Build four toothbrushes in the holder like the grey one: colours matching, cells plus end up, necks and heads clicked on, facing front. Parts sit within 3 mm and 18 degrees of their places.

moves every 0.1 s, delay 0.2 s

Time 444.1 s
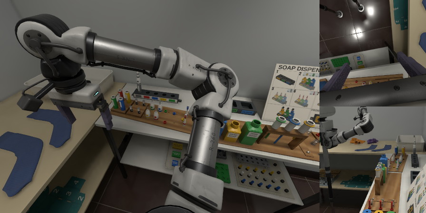C541 R450574315499600500402499520110e535546322

hold
R500497500
R500491500e500491500
R500483500e500482500
R500476500e500476500
R500472500e499475499
R500475500e499477500
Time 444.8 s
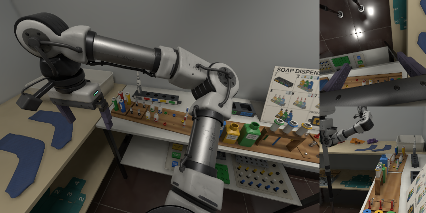C541 R450573315499600500402499520110e535545322

R500477500e500478500
R500479500e500478500
R500479500e500478500
R500483500e501480501
R500490500e501487501
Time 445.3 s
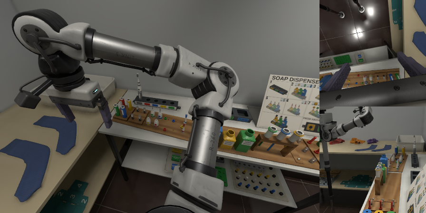C541 R450572315499600500402499520110e535545322

hold
hold
R500500500
hold
hold
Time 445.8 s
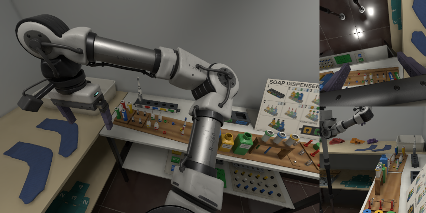C541 R450574315499600500402499520110e535546322

B505501501
B518503503
B534507506
B547510508
B555511510
B557511510
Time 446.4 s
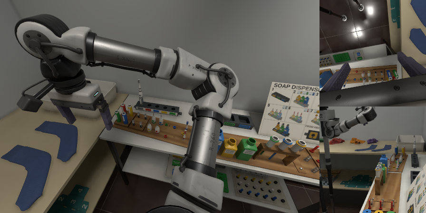C540 R450573315499600500402499520110e535546322

B553511510
B544509508
B531507506
B515503502
hold
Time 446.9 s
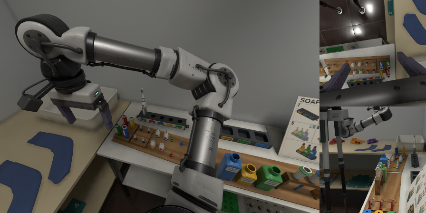C541 R450574315499600499402500520110e535546321

hold
hold
hold
hold
hold
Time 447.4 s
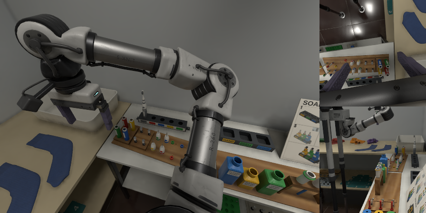C541 R450574315499600500402499520110e535546322

R500506505500500500460
R499514513500501500460
R498525523500505500460
R498532530500510500500
R498533531500515500500
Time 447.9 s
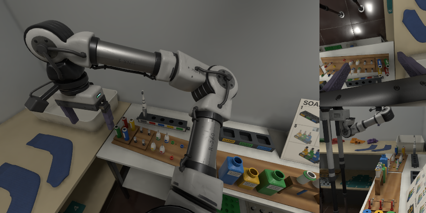C541 R449579320500600500403500522110e536549323

R499528527501518500460
R499524523501519500460
R499522521501519500471
R498521519500519500500
R498519518500519500500
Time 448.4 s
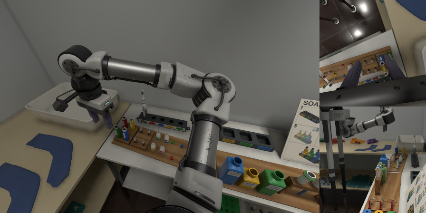C541 R448594334500600500414500551040e537554325

R499518518501518500500
R499518517501518501500
R499519518501519501500
R499520519500519500500
R498520519500519500500
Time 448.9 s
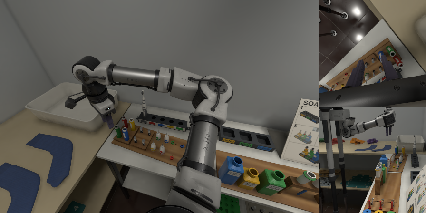C541 R447604343500600500436500577040e537556325

R498521520500519500500
R499525523501519500500
R498528526501518500500
R498530529500514500500
R497530529500509500500
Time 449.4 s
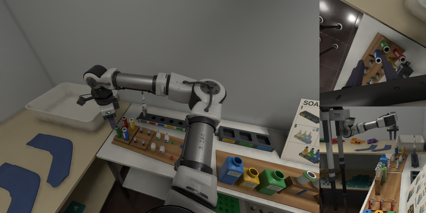C541 R447616354500600500466500594040e534560328

R499524523501505500500
R499515514
R500507506
hold
R500500500
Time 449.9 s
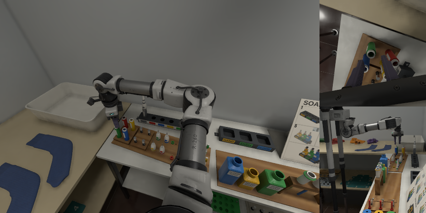C541 R446627364501600500474500597040e531566330

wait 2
R497504498
R494510495
R495518495
R498522498
R500518500
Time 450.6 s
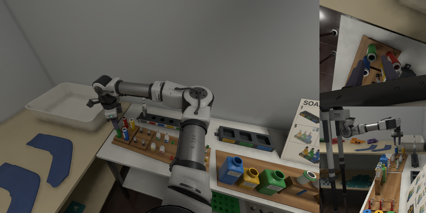C541 R444631363501600500474500597040e530568331

R500511500
R500505500
hold
R500500500
R500500500500500501460
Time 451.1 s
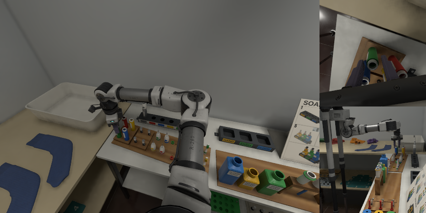C541 R444636363501600500474500597040e530570331

hold
R500500500500500500500
hold
hold
hold
hold
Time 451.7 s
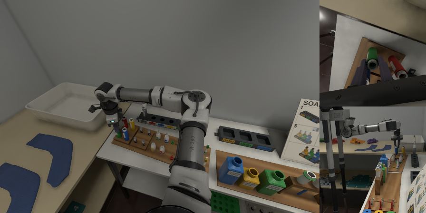C541 R444636363500600500474500597025e530571331

hold
R500492500
R500482500
R500467500
R500456500
R501452500
R505457501
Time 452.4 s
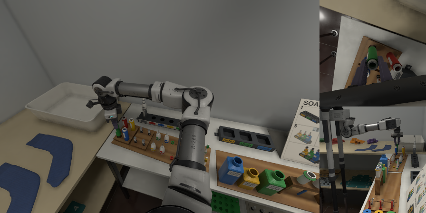C541 R444624363500600500474500597025e530564330

R520468505
R536479509
R548491511
R552499512500499500500
R553505512499498499500
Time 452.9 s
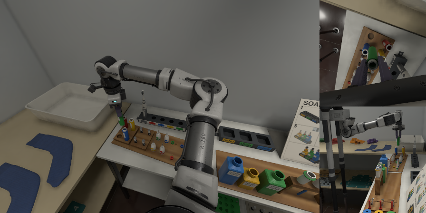C541 R460609367500600500474499597025e539558325

R554507512499498499500
R554509512500498499500
R553511512500498500500
R552512512500497500500e529514482
R553512512
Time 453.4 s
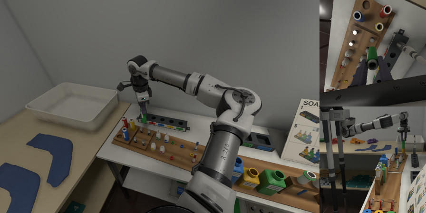C541 R485613372500600500471500596025e557561316

R553512512500498499500
R553512512500498499500
R552512512500498500500
R552512512
R548510511501499500500
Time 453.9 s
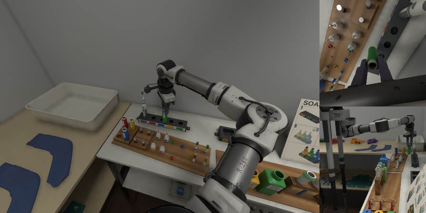C541 R512620379500600500467500594025e569567307

R541509510
R528508507
R517507504
R508504501500500499500
hold
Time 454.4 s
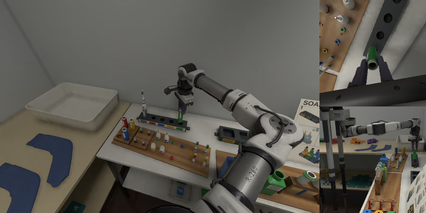C541 R531625383500600500466500594025e573570302

hold
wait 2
R499503503
R498506504
R498511504
R499514502
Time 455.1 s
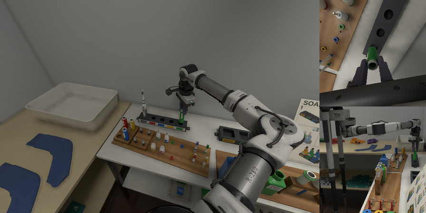C541 R531626384500600500466500594025e573571302

R500515501
R500514501
R500514500
R500513500
R500511500
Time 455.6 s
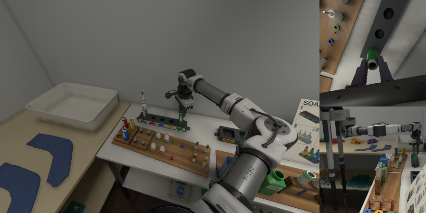C541 R531633384500600500466500594025e573574303

R500508500
hold
R500502500
hold
hold
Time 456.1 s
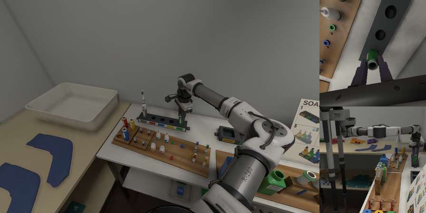C541 R531637384500600500466500594025e573576303

R500500500500500500512
hold
hold
hold
hold
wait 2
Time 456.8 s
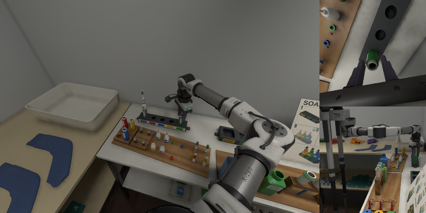C541 R531637384501600500466500594037e573576303

hold
hold
R500493500
R499484500
R494475499
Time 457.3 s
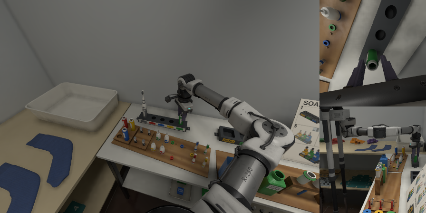C541 R531637384500600500466500594037e573575303

R486472496500500501503
R471478491
R457487488500501500500
R448495487500502500500
R446499488500502500500
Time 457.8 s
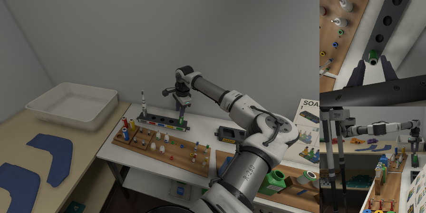C541 R522625382500600500466500594039e571569305

R446500489499502500500
R446500491499503500500
R446500493500503501500
R445500494500503501500
R445499496500503500500
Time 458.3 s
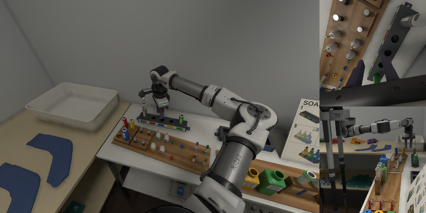C541 R492625376500600500471500596040e560568315

R446500498
R452504500501501500500
R460508500e472508516
R472509500
R484508501500500501500
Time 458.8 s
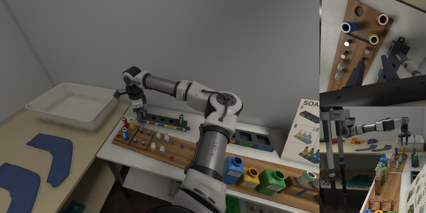C541 R468625375501600500474500597040e543568325

R494505501
hold
R500500500500500500500
R500500500
hold
hold
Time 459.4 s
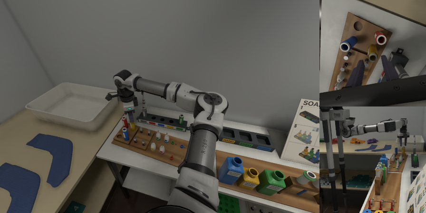C541 R462628375500600500474500597040e540570327

R500506500
R499512501
R499517501
R500518501
R501515500
R501510500
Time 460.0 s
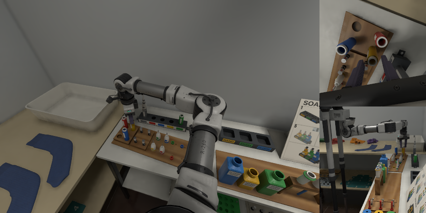C541 R461634375500600500474500597040e540573327

R500505500
hold
hold
R500499500500500500460
hold
hold
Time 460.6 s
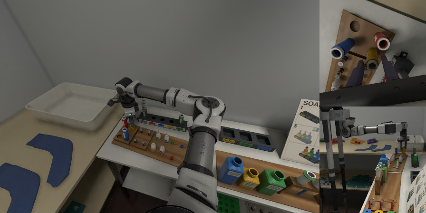C541 R462637375500600500474500597040e540574327

hold
hold
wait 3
R499492500
R500481500
R500468500
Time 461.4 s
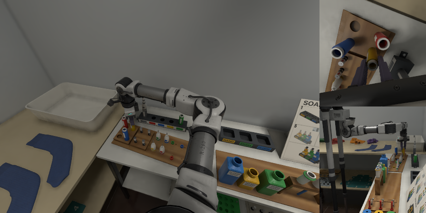C541 R461636375500600500474500597025e540574327

R504461501
R518465504
R535475508
R548487511500499500500
R554495512500497500500
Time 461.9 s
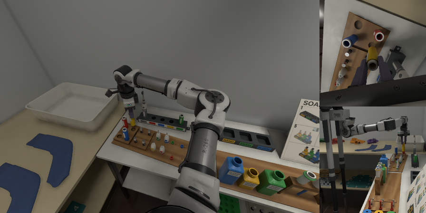C541 R466621376500600500474500597025e544566325

R556499512500496500500
R557501513500496499500
R556506513500496499500
R555511513500497500500
R551513512500498500500
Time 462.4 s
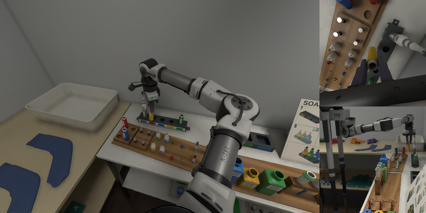C541 R494619383500600500469500595025e559567315

R544511510
R531509507
R519507504
R509504502
hold
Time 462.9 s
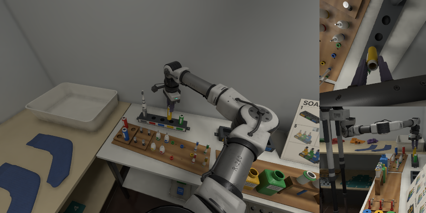C541 R516625388500600500466500594025e566570310

R499500500
hold
hold
R500500500
R500501500
